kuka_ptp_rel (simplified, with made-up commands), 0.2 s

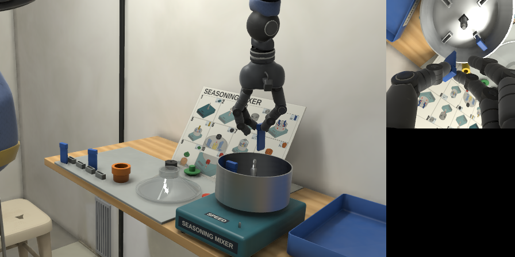R joints 110 64 -114 116 -71 -6 25, 727 -420 263, 26 2 -97, -43 90 -10, 16, tips 0 -11 176, 15 38 178, -15 15 179. Torso joints 841. Base. Camera -327 -744 523, 87 43 -25, 45 -89 5

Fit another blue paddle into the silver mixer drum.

PTP_REL {A1 -1.96, A2 0.93, A3 -1.57, A4 -1.27, A5 2.66, A6 -2.28, A7 -0.02}
GRIP(1.0)
SET_torso({t1 -1.6})
